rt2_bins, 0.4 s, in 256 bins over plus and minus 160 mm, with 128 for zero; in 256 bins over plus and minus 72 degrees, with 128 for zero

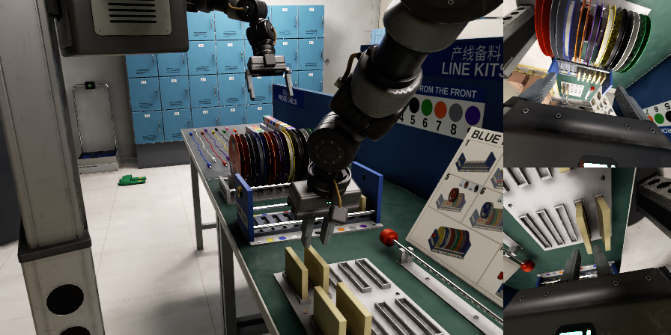R 298 -304 90, 9 33 -94, -97 24 0, 25. L 522 214 293, -12 -48 -87, 97 -24 0, 110. Base. Camera -99 -819 413, 45 85 -28, 88 -47 -3

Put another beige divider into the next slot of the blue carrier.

0 126 124 127 128 128 128 197 128 128 128 128 128 128 0 128 128 128
